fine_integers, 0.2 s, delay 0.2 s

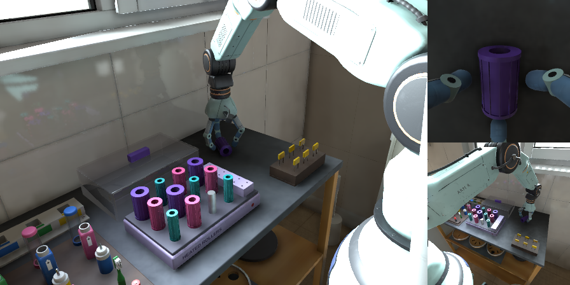R 579 -206 789, 0 0 -100, 86 52 0, 60, tips 0 -38 146, 33 19 146, -33 19 146. Base. Camera -95 445 1272, 66 -60 -46, -69 -72 -5
57867,-20586,78895,15452,27319,39,5973,0,-3807,14622,3259,1935,14607,-3259,1878,14631,0,0,0

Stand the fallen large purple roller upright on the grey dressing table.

57867,-20590,78330,15453,27321,39,5961,0,-3816,14620,3265,1948,14601,-3271,1874,14625,5,-2,0
